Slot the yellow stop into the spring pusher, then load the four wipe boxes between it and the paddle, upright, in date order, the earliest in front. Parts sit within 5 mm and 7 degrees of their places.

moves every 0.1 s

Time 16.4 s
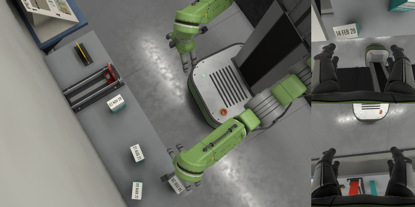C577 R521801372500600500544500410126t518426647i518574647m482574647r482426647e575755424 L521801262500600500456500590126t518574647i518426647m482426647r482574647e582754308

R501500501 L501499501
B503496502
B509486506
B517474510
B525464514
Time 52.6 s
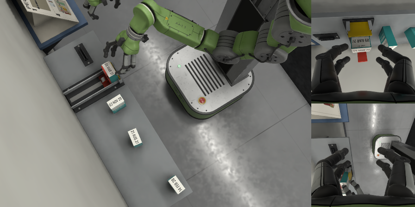C577 R447794413503600501585497552069t518457647i518543647m482543647r482457647e517749434 L460800360450575457553487416072t518544646i518456647m482457646r482544646e562774364

L530485471502503501500t500501501e530508485
L527494452502503501500e534508482
L526498442502503501500e535507483
L526500440502503502500e533506487
L526501440502503502500e529504492
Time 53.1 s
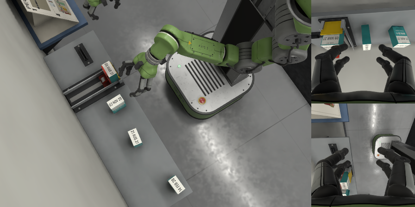C577 R447794413503600501585497552069t518457647i518543647m482543647r482457647e517749434 L475796335446576464548493412073t518545647i518456646m482456646r482544646e580778356

L526500441502503501500e523502496
L525500441502503502500e515502499
L524501442502503502500
L518505447501502501500
L510509454501502501500
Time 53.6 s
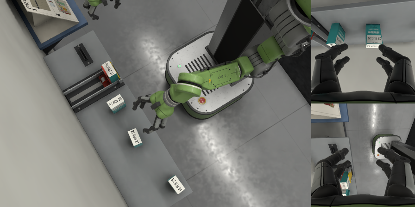C577 R447794413502600501585497552069t518457647i518543647m482543647r482457647e517749434 L487797304441576471542498409073t518545647i518456646m482456646r482544646e587779355

L501511468501502501500
L497510483
L497506494
hold
L501499501500500500500
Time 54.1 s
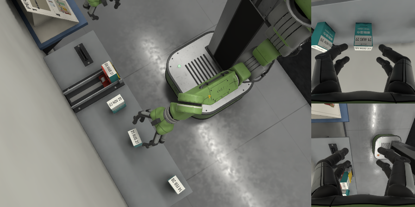C577 R447794413502600501585497552069t518457647i518543647m482543647r482457647e517749434 L486802294440576474540500408073t518545647i518456646m482456646r482544646e584779352

hold
hold
L498504498
L495509497
L491515495
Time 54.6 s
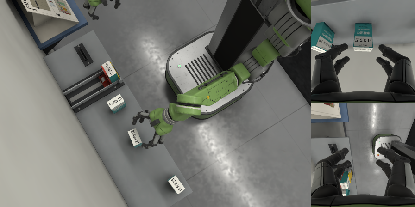C577 R447794413502600501585497552069t518457647i518543647m482543647r482457647e517749434 L485804293440576474540500408073t518545647i518456646m482456646r482544646e583779352

L488520494
L488521494
L489517495
L493512497
L497507499
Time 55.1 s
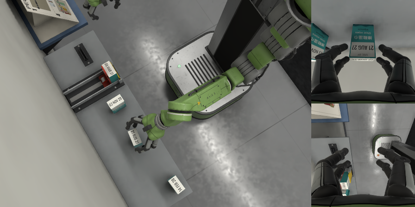C577 R447794413502600501585497552069t518457647i518543647m482543647r482457647e517749434 L478814290440576474540500408073t518545647i518456646m482456646r482544646e579780349

L499502500
hold
hold
hold
Lt500495500i500506500m500506500r500494500
L501498500t500489500i500511500m500511500r500488500
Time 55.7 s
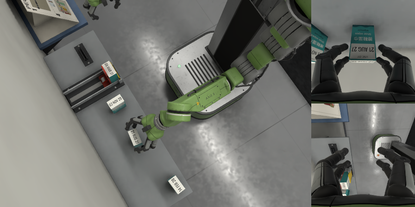C577 R447794413502600501585497552069t518457647i518543647m482543647r482457647e517749434 L478814290440576474540500408068t518542647i518458647m482458646r482542646e579780349

Lt500488500i500512500m500512500
L501498501t500497500i500506500m500506500r500494500
L501498501t500492498i500515497m500515497r500486497
L501496500t500482495i500527493m500527493r500473493
L500492501t500477494i500532490m500533490r500467490
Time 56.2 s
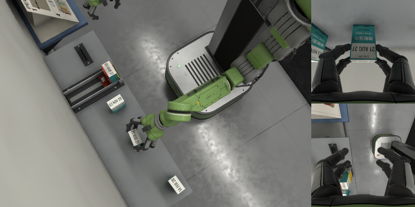C577 R447794413502600501585497552069t518457647i518543647m482543647r482457647e517749434 L478813290440576474540500408053t518535646i518466646m482465646r482535646e579780349

L500486504t500478494
L499474511t500479494
L498463519m500530491
L496457525t500480495i500530491r500469491
L495456528
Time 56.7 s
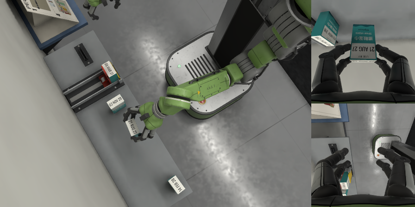C577 R447794413502600501585497552069t518457647i518543647m482543647r482457647e517749434 L476796299440575473540500408053t518535646i518466646m482466646r482534646e578778349

L496465523
L498477515
L499488507
hold
hold
